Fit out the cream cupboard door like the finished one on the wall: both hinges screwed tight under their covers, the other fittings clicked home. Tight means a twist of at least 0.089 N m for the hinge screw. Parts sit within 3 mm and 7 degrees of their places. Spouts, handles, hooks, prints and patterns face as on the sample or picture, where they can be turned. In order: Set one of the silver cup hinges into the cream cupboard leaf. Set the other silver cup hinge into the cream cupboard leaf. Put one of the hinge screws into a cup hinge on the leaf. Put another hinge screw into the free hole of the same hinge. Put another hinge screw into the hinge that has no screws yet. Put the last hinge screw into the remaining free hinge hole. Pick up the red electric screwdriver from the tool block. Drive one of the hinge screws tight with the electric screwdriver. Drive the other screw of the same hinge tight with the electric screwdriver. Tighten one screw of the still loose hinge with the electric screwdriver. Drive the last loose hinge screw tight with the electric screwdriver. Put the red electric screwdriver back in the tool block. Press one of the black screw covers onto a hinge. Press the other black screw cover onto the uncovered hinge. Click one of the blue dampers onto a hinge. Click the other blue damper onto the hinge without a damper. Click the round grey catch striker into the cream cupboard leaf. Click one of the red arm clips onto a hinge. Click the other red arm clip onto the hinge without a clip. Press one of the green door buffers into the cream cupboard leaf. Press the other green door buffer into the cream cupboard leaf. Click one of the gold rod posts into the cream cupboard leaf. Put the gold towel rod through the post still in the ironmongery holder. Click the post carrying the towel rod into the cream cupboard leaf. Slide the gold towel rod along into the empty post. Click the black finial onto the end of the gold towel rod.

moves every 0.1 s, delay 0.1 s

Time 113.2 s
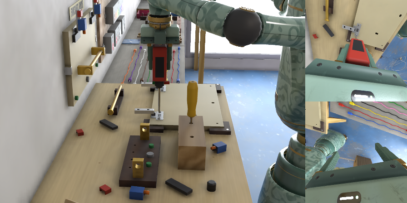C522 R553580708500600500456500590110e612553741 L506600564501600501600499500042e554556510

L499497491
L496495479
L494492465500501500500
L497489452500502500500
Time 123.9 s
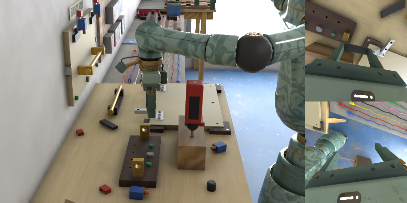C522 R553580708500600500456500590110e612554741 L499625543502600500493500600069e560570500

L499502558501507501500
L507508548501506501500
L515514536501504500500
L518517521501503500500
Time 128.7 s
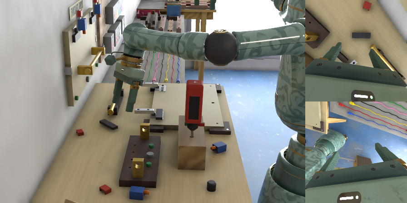C522 R553580708500600500456500590110e612554741 L477631563479596481450506586085e545575530

L484504495499492507500
L494503497499497503500
hold
hold
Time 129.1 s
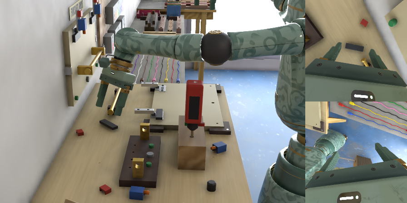C522 R553580708500600500456500590110e612554741 L466633560471592473433501574085e543577537

hold
L500500500
hold
hold
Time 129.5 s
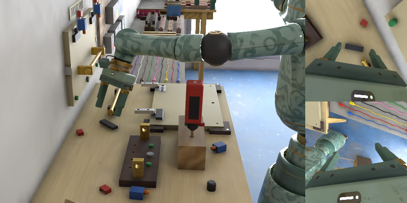C522 R553580708500600500456500590110e612554741 L465634560471592473433501574085e543577537

hold
L501502500
L501506499
L501513498501500501500
L501518498
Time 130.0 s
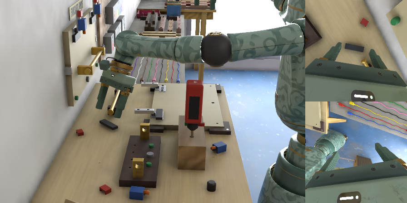C522 R553580708500600500456500590110e612554741 L465636560471592473433500574085e543578537

L501519499
L500516500
L500511500
L500505500500500500480
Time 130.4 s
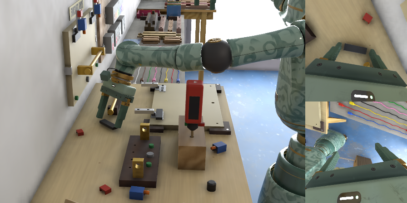C522 R553580708500600500456500590110e612554741 L466644560470592474433500574085e544583537

L501502500
Le500496500
hold
L501501499500500500494
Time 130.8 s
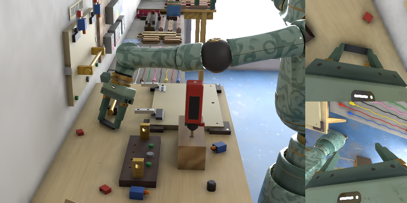C522 R553580708500600500456500590110e612554741 L466644560470592474433500574070e544583538

hold
hold
L500500500
L500497500
L500491500
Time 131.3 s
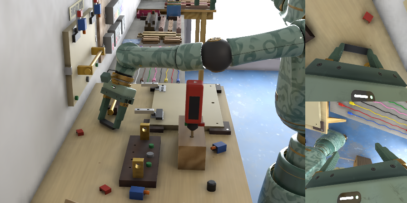C522 R553580708500600500456500590110e612554741 L466644560470592474433499574069e544582538

L501483499
L504475499
L506469499
L513465498
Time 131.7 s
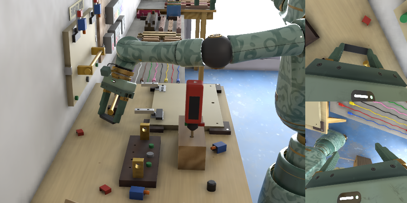C522 R553580708500600500456500590110e612554741 L466638560470592474433499574069e544578535

L520464496
L520470496
L517480497
L510491499
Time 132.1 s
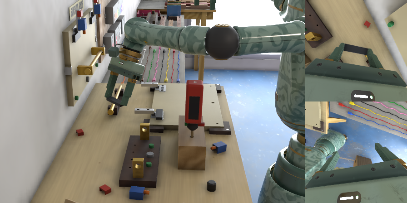C522 R553580708500600500456500590110e612554741 L473623558470592474433499575069e546569526

hold
L501500500
hold
hold
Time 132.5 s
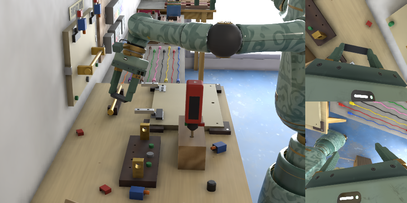C522 R553580708500600500456500590110e612554741 L475621558470592474433500574069e546568524

B502502502
B506506509
B510511517
B513515522
